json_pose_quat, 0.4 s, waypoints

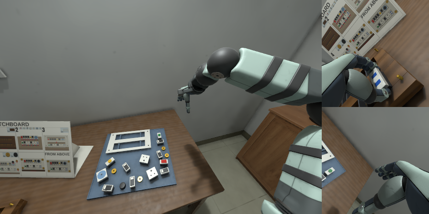R 511 -232 1127, 0 0 -100, 100 0 0, 81, tips 13 -10 103, 18 89 104, 3 90 105, -11 90 102. L 316 577 843, 7 -6 -100, -99 8 -7, 38, tips 13 -13 104, 20 -64 105, 5 -64 105, -9 -36 47. Base. Camera 137 -21 1414, 78 -21 -58, -26 -97 0
{"right": {"position": [0.511, -0.232, 1.127], "rotation": [0.000, -0.707, -0.707, 0.001], "gripper": 0.081, "thumb": [0.013, -0.010, 0.103], "index": [0.018, 0.089, 0.104], "middle": [0.003, 0.090, 0.105], "ring": [-0.011, 0.090, 0.102]}, "left": {"position": [0.316, 0.577, 0.843], "rotation": [0.007, -0.676, 0.735, -0.044], "gripper": 0.038, "thumb": [0.013, -0.013, 0.104], "index": [0.020, -0.064, 0.105], "middle": [0.005, -0.064, 0.105], "ring": [-0.009, -0.036, 0.047]}, "base": [0.000, 0.000, 0.000]}

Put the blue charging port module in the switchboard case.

{"left": {"position": [0.319, 0.577, 0.837], "rotation": [-0.023, -0.678, 0.735, -0.016], "gripper": 0.022, "thumb": [0.014, -0.028, 0.101], "index": [0.020, -0.057, 0.104], "middle": [0.005, -0.057, 0.103], "ring": [-0.009, -0.036, 0.048]}}
